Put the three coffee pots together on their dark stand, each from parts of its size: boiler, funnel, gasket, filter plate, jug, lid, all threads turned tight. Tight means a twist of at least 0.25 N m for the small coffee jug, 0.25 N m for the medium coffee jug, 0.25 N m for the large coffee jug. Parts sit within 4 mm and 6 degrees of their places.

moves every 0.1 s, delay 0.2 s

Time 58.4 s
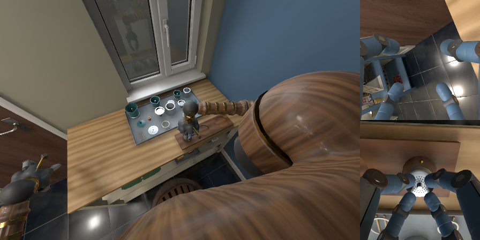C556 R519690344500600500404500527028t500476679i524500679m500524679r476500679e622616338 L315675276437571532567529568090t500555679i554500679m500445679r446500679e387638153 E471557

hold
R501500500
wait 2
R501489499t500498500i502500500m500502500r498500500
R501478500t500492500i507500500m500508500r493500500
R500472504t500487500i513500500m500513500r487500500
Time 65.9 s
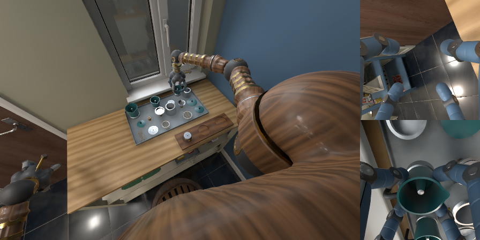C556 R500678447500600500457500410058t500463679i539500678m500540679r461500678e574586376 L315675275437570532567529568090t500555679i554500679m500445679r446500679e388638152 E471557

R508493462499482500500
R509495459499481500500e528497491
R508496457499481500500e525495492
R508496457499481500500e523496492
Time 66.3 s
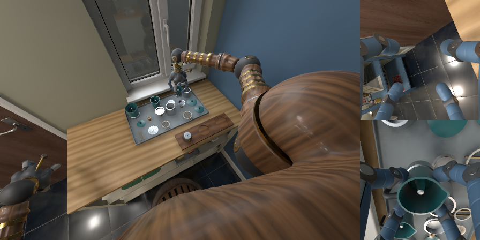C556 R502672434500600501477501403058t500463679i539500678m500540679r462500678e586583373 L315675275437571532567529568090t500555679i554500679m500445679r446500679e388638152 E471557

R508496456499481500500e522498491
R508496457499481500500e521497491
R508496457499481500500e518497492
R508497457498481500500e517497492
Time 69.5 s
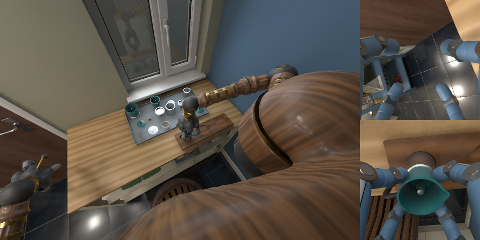C556 R518683344500600500592500460058t500463679i539500678m500540678r462500678e617584358 L315675276437570532567529568090t500555679i554500679m500445679r446500679e387638153 E471557

R501503500500512500500
R501503500500525500500
R501503500500537500500t500518493i475500489r525498489
R501504500500546500500
R501504500500550500500
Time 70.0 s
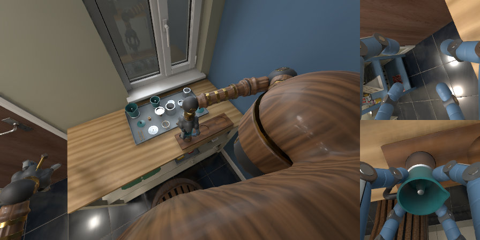C556 R518683344500600500579500438058t500463679i539500678m501540678r462500678e619590355 L315675276437571532567529568090t500555679i554500679m500445679r446500679e387638153 E471557

R501504500500551500500e507543475
R501504500500551500500
R501504500500551500500
R502504499500551500500
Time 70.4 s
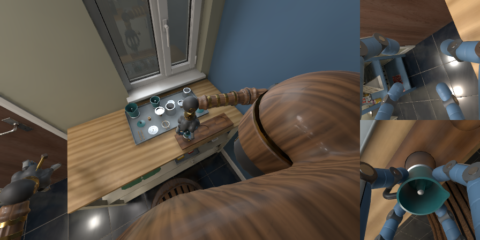C556 R518683345500600500515500401058t500463679i539500678m500540678r462500678e622607344 L315675276437571532567529568090t500555679i554500679m500445679r446500679e387638154 E471557

R501504499500551500500e497542471
R501504499500551500500e494543469
R501504499500551500500e491541468
R501504499500550500500e488540468
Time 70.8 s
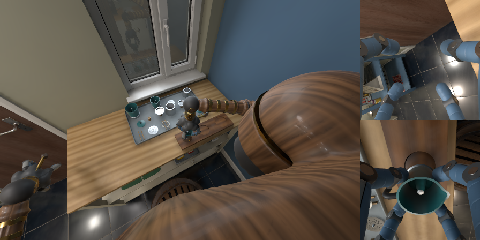C556 R519683345500600500441500419058t500463679i539500678m500540678r462500678e622624332 L315675276437571532567529568090t500555679i554500679m500445679r446500679e387638154 E471557

R501504499500550500500e485540467
R501504499500551500500e482539466
R501504499500551500500e479538465
R501504499500549500500e478534467
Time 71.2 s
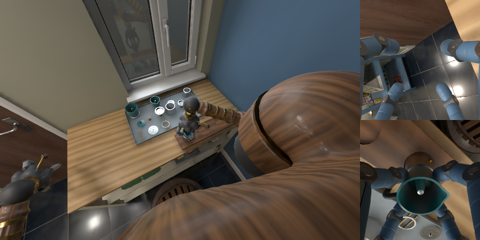C556 R519683345500600500402500483058t500463679i539500678m500540678r462500678e616641318 L315675276437571532567529568090t500555679i554500679m500445679r446500679e387638154 E471557

R501504499500547500500e485521479
R501504499500546500500e494507492
R500504499500546500500e499501498
R500504499500546500500e500499500
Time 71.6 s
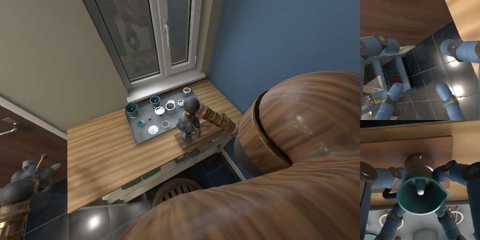C556 R519683344500600500411500546058t500463679i539500678m500540678r462500678e610650309 L315675276437571532567529568090t500555679i554500679m500445679r446500679e387638154 E471557

R500504499500546500500e501499500
R500504499500546500500e501499500
R500504499500546500500e501500500
R500504499500546500500e501500500
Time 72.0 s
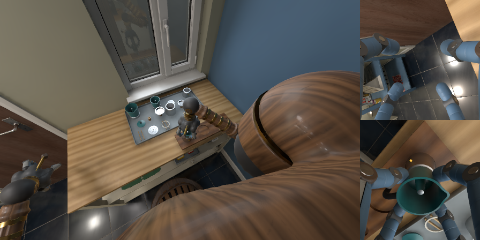C556 R519683344500600500462500592058t500463679i539500678m500540678r462500678e609651309 L315675276437571532567529568090t500555679i554500679m500445679r446500679e387638154 E471557

R500504499500546500500e502500500
R500504499500546500500e502499500
R500504499500546500500e501500500
R500504500500546500500e501499501
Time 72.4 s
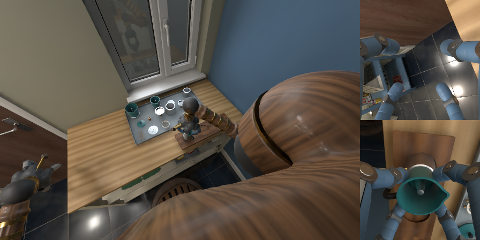C556 R518683344500600500530500595058t500463679i539500678m500540678r462500678e609651309 L315675276437571532567529568090t500555679i554500679m500445679r446500679e387638154 E471557

R500504500500540500500e505494506
R501504499500532500500e510488512
R501504499500519500500e509490511
Re504495504
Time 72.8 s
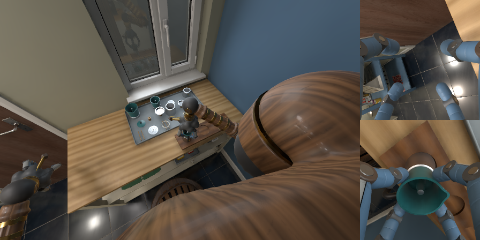C556 R518683344500600500586500551058t500463679i539500678m500540678r462500678e611648312 L315675276437571532567529568090t500555679i554500679m500445679r446500679e387638154 E471557

R501504500500501500500
hold
hold
R501503499t500516493i478500491m501477490r521499491e503497504
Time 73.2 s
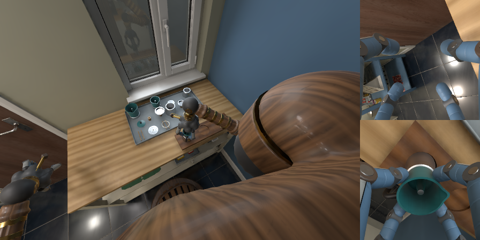C556 R518683344500600500591500542058t500463679i539500678m500540678r462500678e612647313 L315675276437571532567529568090t500555679i554500679m500445679r446500679e387638154 E471557

R501502499t500507498i491500497m500490497r509500497e505492509
R501500499t500499500i500500501m500500501r500500501e505490510
Ri501500500m500501500r499500500e505491509
R501500500t500498500i501500500m500501500r499500500
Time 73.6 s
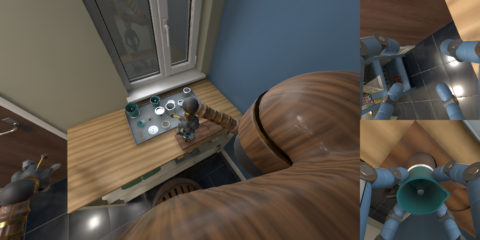C556 R518683344500600500591500541059t500462679i540500678m500541679r461500678e613644316 L315675276437571532567529568090t500555679i554500679m500445679r446500679e387638154 E471557

R501498500t500498499i502500499m500501499r498500499e501496504
R501490499t500495499i504500499m500504499r496500499e503489512
R501481499500499500500t500492500i508500500m500508500r491500500e506480523
R501479500500494500500m500508500r493500500e508473529
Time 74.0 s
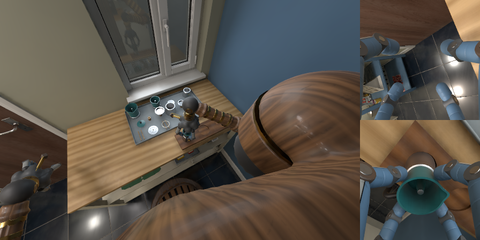C556 R518683344501600500591499541064t500460679i542500679m500543679r459500679e614642318 L315675276437571532567529568090t500555679i554500679m500445679r446500679e387638153 E471557

R501483500500488500500i504500500m500504500r496500500e510468530
R501490500500481501500i501500500m500499500e508471523
R501497500499474501500m500498500e508476517
R501500499499464500500
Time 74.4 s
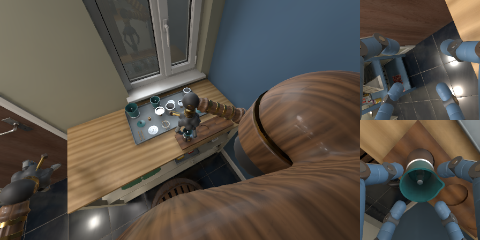C556 R518674344501600501585499553079t500452679i549500678m500550679r451500678e618628331 L315675276437570532567529568090t500555679i554500679m500445679r446500679e387638153 E471557

R501500499500455500500
R501499499500451500500e507463522
R501499499500450500500
R501500500499450501500
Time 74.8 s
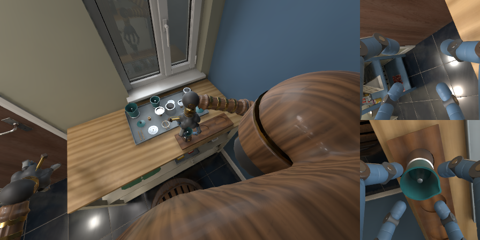C556 R518674344501600500549499587077t500452679i549500678m500548679r452500678e621618338 L315675276437570532567529568090t500555679i554500679m500445679r446500679e387638153 E471557

R501500500499451501500e502465518
R501499500500455500500
R501499499500459500500
R501499499500458500500e500483508
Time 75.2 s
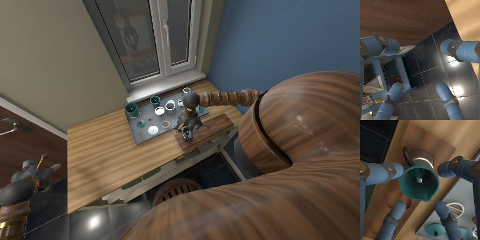C556 R518674344500600500474500597077t500452679i549500678m500548679r452500678e622602347 L315675276437570532567529568090t500555679i554500679m500445679r446500679e387638153 E471557

R501499499499454500500
R501500499499452500500
R501500500500451501500
R500499499500450501500e492466514
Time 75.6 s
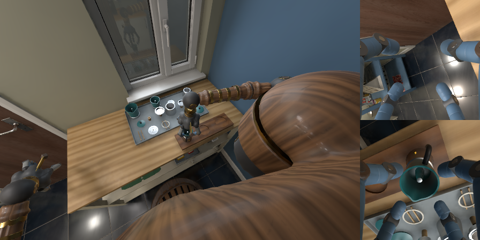C556 R518674344500600500414500551077t500452679i549500678m500548679r452500678e620588354 L315675276437570532567529568090t500555679i554500679m500445679r446500679e387638153 E471557

R500499499500450500500
R501500499500451500500
R501499499500451500500
R501499499500450500500
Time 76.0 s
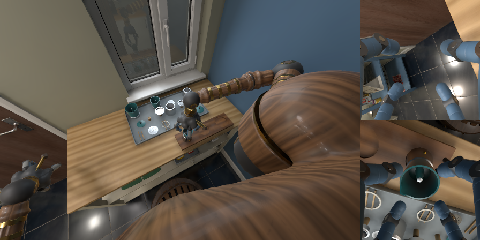C556 R518674344500600500401500486077t500452679i549500678m500548679r452500678e618577359 L315675276437570532567529568090t500555679i554500679m500445679r446500679e387638153 E471557

R501499500500450500500
R501499500500451500500e485469510
R500499499500451500500
R500500499499450500500
